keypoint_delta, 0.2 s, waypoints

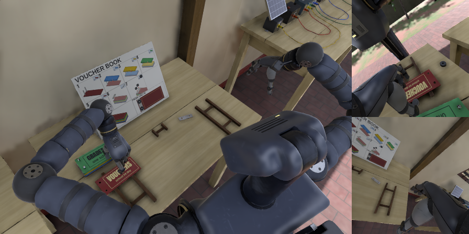R 378 616 696, 0 100 0, -47 0 88, 96, tips 15 -12 123, 21 106 124, 4 106 125, -13 107 122, -28 104 102. L -148 851 445, -11 99 -8, -69 -2 72, 39, tips 15 -9 117, 15 -83 116, 6 -44 74, -10 -40 66, -21 -39 59. Base. Camera 928, 8 77 63, 100 -10 0

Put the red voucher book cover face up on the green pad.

R500500500 L513521490504500493499499500t499499498i500500500m500500500r500500500l500500500 B500500500
